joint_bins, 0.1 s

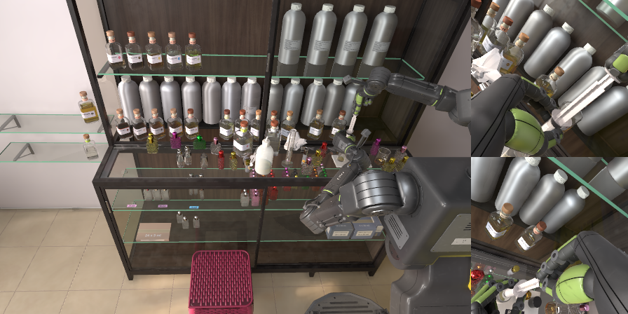R joints 101 0 -89 63 63 -89 78, 605 42 276, 0 0 -100, 96 -27 0, 0, tips 15 42 124, 24 50 125, 6 51 125, -10 41 60, -22 40 55. L joints 26 13 -42 103 -30 -57 135, 603 45 158, 76 -60 -25, -62 -79 0, 15, tips 15 -31 125, 24 -60 126, 7 -60 125, -10 -43 56, -22 -41 51. Torso joints 436. Base. Camera -468 614 913, 77 -5 -64, -4 -100 3

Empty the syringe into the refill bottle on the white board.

127 128 128 129 127 128 129 0 128 128 128 128 128 128 128 128 128 128 128 128 128 128 128 128 128 128 128 128 128 128 1 128 128 128 128 128 128 128 128 128 128 128 128 128 128 128 128 128 128 128
